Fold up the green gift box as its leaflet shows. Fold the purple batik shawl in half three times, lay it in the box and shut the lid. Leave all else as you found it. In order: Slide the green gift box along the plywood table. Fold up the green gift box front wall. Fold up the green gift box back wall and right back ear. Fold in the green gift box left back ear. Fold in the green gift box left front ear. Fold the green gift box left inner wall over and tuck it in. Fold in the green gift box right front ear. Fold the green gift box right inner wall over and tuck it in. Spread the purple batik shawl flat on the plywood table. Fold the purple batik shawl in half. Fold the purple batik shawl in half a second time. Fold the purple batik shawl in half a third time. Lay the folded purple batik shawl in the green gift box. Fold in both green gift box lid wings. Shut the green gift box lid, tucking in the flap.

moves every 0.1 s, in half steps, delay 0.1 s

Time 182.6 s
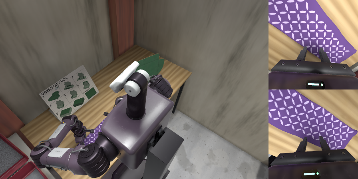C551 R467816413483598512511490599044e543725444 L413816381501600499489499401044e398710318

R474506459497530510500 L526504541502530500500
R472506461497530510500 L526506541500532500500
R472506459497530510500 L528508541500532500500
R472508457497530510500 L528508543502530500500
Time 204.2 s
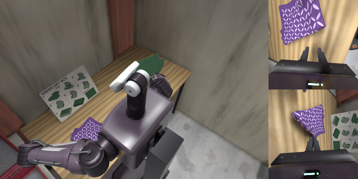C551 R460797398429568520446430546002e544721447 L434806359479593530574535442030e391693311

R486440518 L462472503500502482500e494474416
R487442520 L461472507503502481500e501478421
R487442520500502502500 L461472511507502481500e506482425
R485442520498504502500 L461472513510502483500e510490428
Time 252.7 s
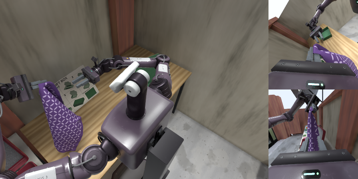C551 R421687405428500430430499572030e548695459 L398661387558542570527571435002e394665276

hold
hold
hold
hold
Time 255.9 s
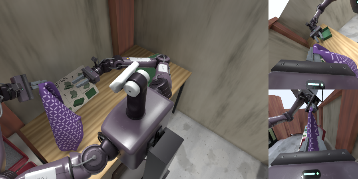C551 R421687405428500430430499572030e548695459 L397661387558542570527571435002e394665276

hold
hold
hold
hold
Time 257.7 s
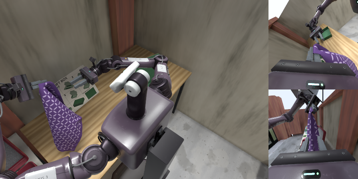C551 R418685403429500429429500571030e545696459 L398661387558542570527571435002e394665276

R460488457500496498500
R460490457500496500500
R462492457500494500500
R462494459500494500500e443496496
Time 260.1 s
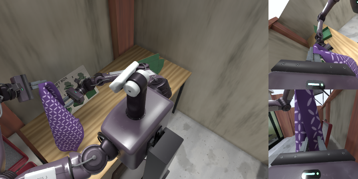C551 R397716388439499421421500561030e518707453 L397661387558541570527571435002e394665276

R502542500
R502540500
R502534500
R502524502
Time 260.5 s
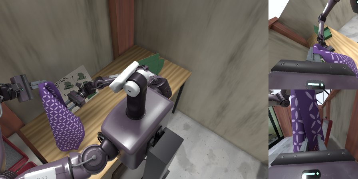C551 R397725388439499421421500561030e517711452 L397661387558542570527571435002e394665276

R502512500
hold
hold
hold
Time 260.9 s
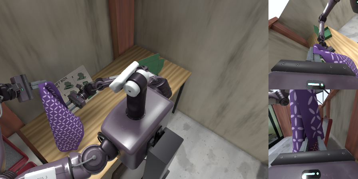C551 R397727388439499421421500561030e517712451 L397661387558541570527571435002e394665276

hold
hold
hold
hold
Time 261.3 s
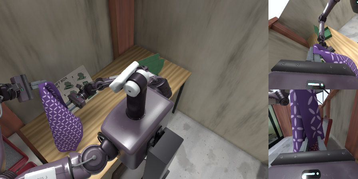C551 R397727388439499421421500561030e517712451 L397661387558541570527571435002e394665276

hold
hold
hold
hold
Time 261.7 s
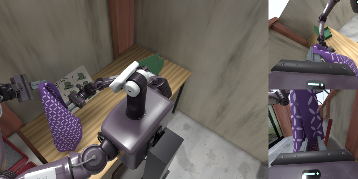C551 R397727388439499421421500561030e517712451 L397661387558541570527571435002e394665276

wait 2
R502502500500500500490
R500502502500500500490
R500502502500500500490
hold
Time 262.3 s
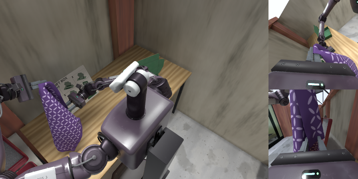C551 R396727388439500421421500561030e517712451 L397661387558541570527571435002e394665276

R504500497500500500490
R504500497500500500490
R502502500500500500490
R502502500500500500493
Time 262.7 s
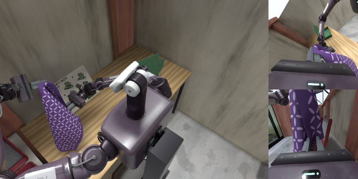C551 R396727388439500421421500561014e517712451 L397661387558541570527571435002e394665276

R504500499500500500495
R504500499
hold
hold
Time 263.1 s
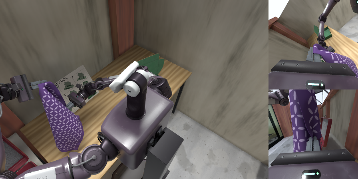C551 R396728388438500421421501562002e517712451 L397661387558541570527571435002e394665276

hold
hold
hold
hold
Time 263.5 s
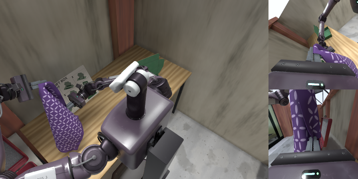C551 R396728388438500421421501562002e517712451 L397661387558541570527571435002e394665276

R508498511506502499500 L500502502500498502500
R513494524514506496500 L497502505503496504500
R520492542521508493500 L495504507505492505500
R527490551525508490500 L493504509507490507500
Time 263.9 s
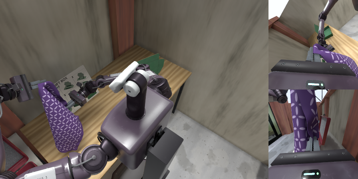C551 R398727392436506423423498564002e519709453 L396662388556542572528572437002e394665276

R528488555527510490500 L489504512507488507500
R528486555527510490500e530446524 L489504512507488507500
R526482555527510488500 L489504510507488507500
R524480553529510488500 L489504510507490507500
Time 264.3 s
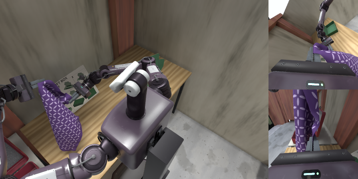C551 R403724405432526432427490568002e527699459 L393662391547540579529577443002e395667273

R523476549529510490500 L489504510507490507500
R523476549529510490500 L489504510507488507500
R523474549527510490500 L489504510507488507500
R521472548527510490500 L489502510507490507500
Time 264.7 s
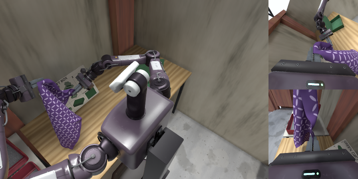C551 R409717418430547447433479571002e534686462 L390663393537538585529582451002e396669270

R518470546529508488500 L489502510507490507500
R518468546529510488500 L487504510507488507500
R518466544527510490500 L487504510509488507500
R518466542527510490500 L489504510509488507500
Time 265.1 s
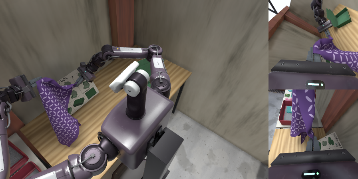C551 R412711427431561462436471571002e534679462 L387664396529536589529585457002e396670269

R516464542529510490500e490450497 L489502510507488507500
R516462540529510488500 L489502508507490507500
R516460540529510488500 L489502508507490507500
R513460539529510490500 L489504510507488507500
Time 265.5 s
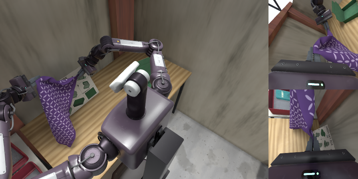C551 R415702437434573482438461568002e533669462 L384664398519532593527589464002e397672267

R511456537527510490500 L489504510507488507500
R513454537527510490500 L489502508507488507500
R511452535529510490500e479438483 L489502508507488507500
R511452533529510488500e482422474 L489502510509490507500
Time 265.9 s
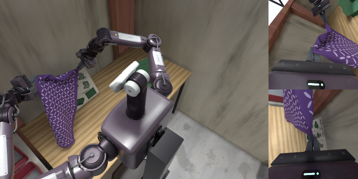C551 R417692445439579502440451563002e529660460 L381665400509528596525592471002e397673266

R508448531529512488500e483418468 L489504508507490507500e501498496
R506446531529512490500e483420462 L489504508507488507500
R506444529529510490500e484422456 L489502508507488507500
R506446525527510490500e483426452 L491504509507490507500
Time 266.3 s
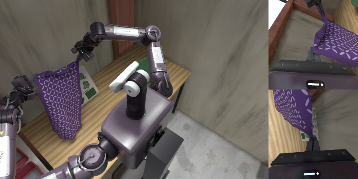C551 R418680453447581525440443556002e525642453 L378665402500523597523595478002e398673265

R503456520521508493500e484438456 L493502507507492507500
R502468514515506494500e489456463 L495502505505494503500
R503484506510504497500e493478479 L498502502502496502500
Re497494492
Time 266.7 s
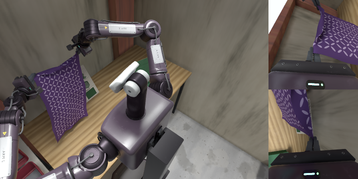C551 R418671456453579539440439551002e523629444 L376666404494519598520596483002e398674265

hold
hold
hold
hold
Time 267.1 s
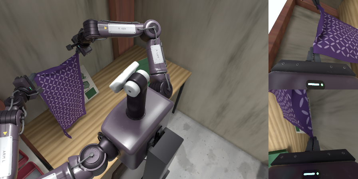C551 R419671457453579540440438551002e522628443 L376666404493518598520597483002e398674265

hold
hold
hold
hold
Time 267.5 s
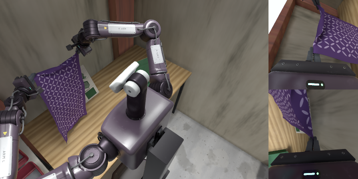C551 R418671457453579540440438551002e522628443 L376666404493518598520597483002e398674265

R504500497
hold
hold
hold
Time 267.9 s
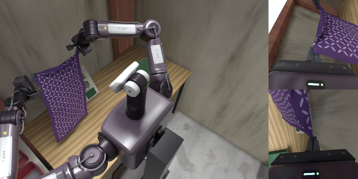C551 R419671456453579540440438551002e522628443 L376666404493518598520597483002e398674265

hold
hold
hold
hold
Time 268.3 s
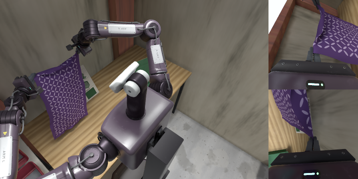C551 R419671456453579540440438551002e522628443 L376666404493518598520597483002e398674265

hold
hold
hold
hold
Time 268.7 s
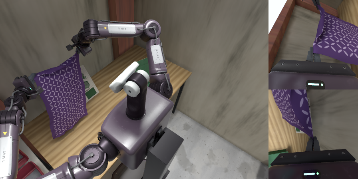C551 R419671456453579540440438551002e522628443 L376666404493518598520597483002e398674265

hold
hold
hold
hold
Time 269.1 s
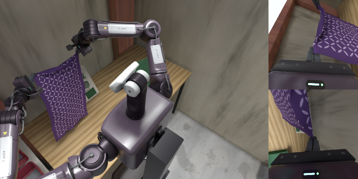C551 R419671456453579540440438551002e522628443 L376666404493518598520597483002e398674265

hold
hold
hold
hold
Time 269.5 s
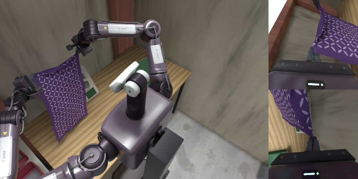C551 R419671456453579540440438551002e522628443 L376666404493518598520597483002e398674265

hold
hold
hold
hold
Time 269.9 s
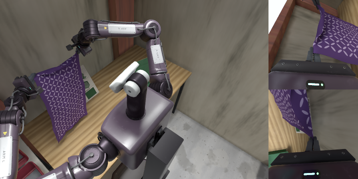C551 R419671456453579540440438551002e522628443 L376666404493518598520597483002e398674265

R502502500498500498500 L502504500502500502500
R502504502495500497500e497492492 L500508500503500504500
R503504504495498495500e496488488 L498512500505500507500
R505504503495500493500 L498514498507500509500
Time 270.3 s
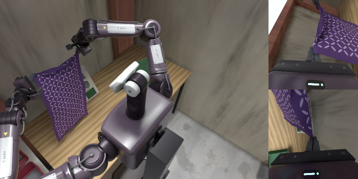C551 R418672457454580538439440552002e522627442 L375667404493517598518597485002e398675265

R504506501493500493500e488490488 L498516498509500509500
R502506502493500493500 L498516500509500509500
R503504504493500493500e486488486 L498518500507500509500
R503506504493500491500 L498516500507500509500
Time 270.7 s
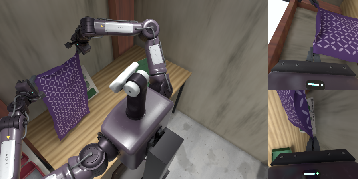C551 R418673457459585534435447555002e520625440 L374670404492510599511599491002e399677263

R503504504493500493500e484490486 L498516500507500509500
R503506504493500493500 L498516500507500509500
R505504503495500493500e484492484 L498516498509500509500
R505506503495500491500 L496516499507500507500
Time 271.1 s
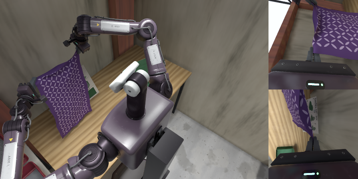C551 R418674459465589529432455558002e516622436 L373674405491503600504600497002e399679262

R503502504495500493500e484492484 L498512500505500507500
R502502502495498497500 L500510500505500505500
hold
L504502499
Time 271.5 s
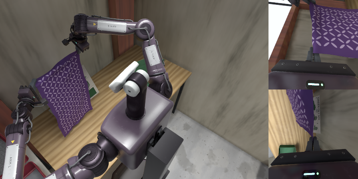C551 R418674459468591526430459558002e514621434 L372676405491500600500600500002e399679262

hold
hold
hold
hold
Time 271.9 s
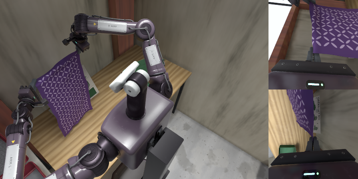C551 R418674459468591526430459558002e514621434 L372676405491500600500600500002e399679262

hold
hold
hold
hold
hold
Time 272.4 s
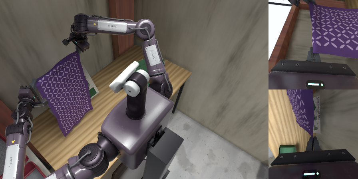C551 R418674459468591526430459558002e514621434 L372676405491500600500600500002e399679262

hold
hold
R506510497500502498500 L502512500500502500500
R507520495497502496500 L502524500
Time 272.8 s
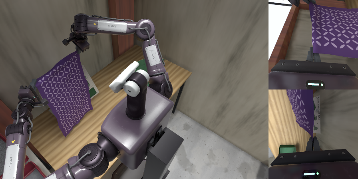C551 R418674459468591526430459558002e514621434 L372676405491500600500600500002e399679262

R511526492497502496500e500502500 L502530500
R515528490497500496500 L502532500500502500500
R520526485497500496500 L508534497498502500500
R524524483497500496500 L511532494498502500500
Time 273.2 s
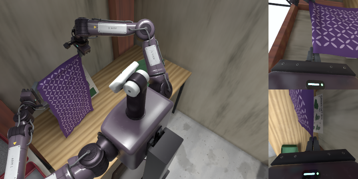C551 R420680457472593524429463560002e515622434 L372683405493501600501600499002e399681262

R526522480497500496500 L511528492500502498500
R527522478495500497500 L513528490500502498500
R529520476495500497500 L520526483
R531522476495500497500e518496501 L529524476498502500500
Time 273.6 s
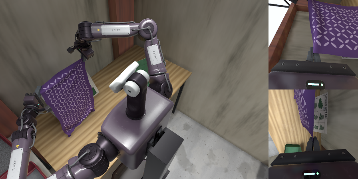C551 R426685453474594522428466561002e518623437 L374689403494501600502600499002e400682261

R535524473495500495500e522488495 L534524471498502498500
R536526471495500495500e518494500 L536526471500504498500
R538532470495500495500 L536532471500504498500
R538538468495500493500 L536538471
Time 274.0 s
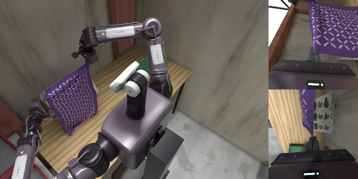C551 R433690447478596519427471562002e523622437 L381695397496502600503600498002e404681256

R540544468493500493500 L540544468498504498500
R542550466493500493500 L542550466498504498500
R541552464493500493500 L542552466498504498500
R542552466493500493500 L542552466498504498500
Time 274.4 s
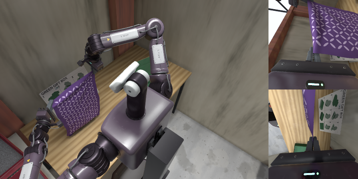C551 R441700440483597515426477563002e526625441 L390705390499504600504600496002e408680250

R542554466493500491500e508512513 L542552466500504498500
R542552466493500491500e507510509 L542552466500504498500
R542550466493500493500 L542552466498504498500
R543550464493500493500 L542552466498504498500
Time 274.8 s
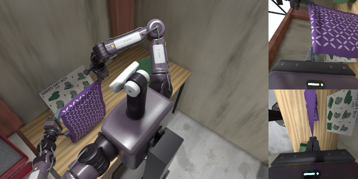C551 R450711433489599510425485564002e528628444 L399717382501505600506600495002e412679247

R541550464493500493500 L544550466497506496500
R542552466493500493500 L542550466
R542552466493500493500 L540552466500504498500
R542550466495500493500 L542552466500504498500
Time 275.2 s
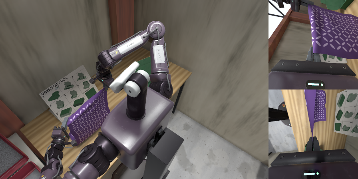C551 R459723425494600505424493565002e529632448 L408728375505507600508599493002e414678244

R542552466495500491500 L542552466498504498500
R542552466493500491500 L542552466497504496500
R542552466493500493500 L542552466497504496500
R542550466493500493500 L542554466498504498500
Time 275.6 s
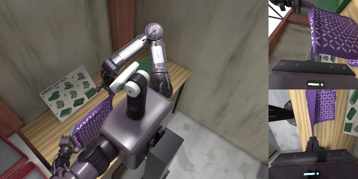C551 R468734418501600500424501565002e528637451 L416739368507508599510599491002e415679244

R541550464493500493500 L542554466500504498500
R542552466493500493500 L540552466500504498500
R538548468493500493500 L536546469498504498500
R534542471495500495500 L534542471498504498500
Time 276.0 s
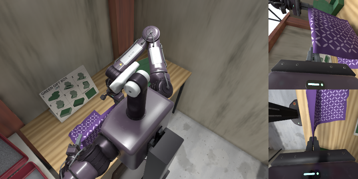C551 R476745410506600495424508565002e526643454 L425750360510509599511599490002e413682245

R531536476495500495500 L531538476499504496500
R527532478 L526534480
R520526483497500496500e486508502 L520528483498502498500
R516520488497500496500 L516520486
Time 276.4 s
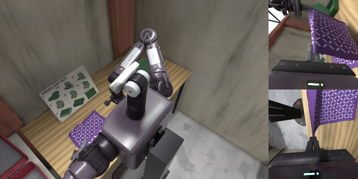C551 R483753405510599492425513564002e522648455 L431759355513509599513599489002e412686247

R511512492 L511510492
L506504497
hold
hold
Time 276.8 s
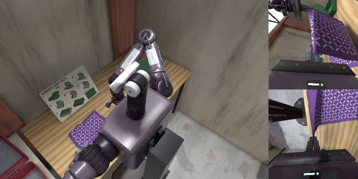C551 R484755404511599491425514564002e521648455 L432760354513510599513598489002e412687247

hold
hold
R500502502 L500502500
hold
hold
